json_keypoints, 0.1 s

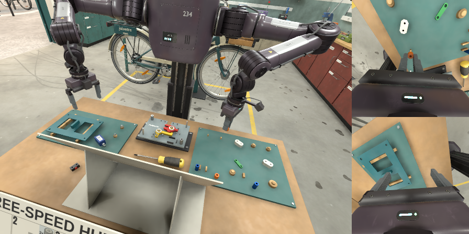R 349 -352 96, 0 0 -100, -94 34 1, 110. L 302 286 81, 1 0 -100, 89 -46 1, 14. Base. Camera 905 165 548, -78 -14 -61, -24 97 8
{"right": {"points": [349.5, -352.1, 216.1, 410.0, -374.1, 95.8, 287.9, -329.5, 96.5]}, "left": {"points": [301.5, 286.5, 201.2, 317.4, 278.1, 81.4, 287.0, 293.9, 81.1]}, "base": [0.0, 0.0, 0.000]}

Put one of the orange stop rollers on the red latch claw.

{"right": {"points": [350.0, -352.3, 215.9, 410.4, -374.2, 95.5, 288.3, -329.7, 96.3]}, "left": {"points": [306.3, 256.4, 215.6, 317.9, 246.7, 95.6, 294.9, 266.5, 95.6]}, "base": [0.0, -0.2, 0.000]}
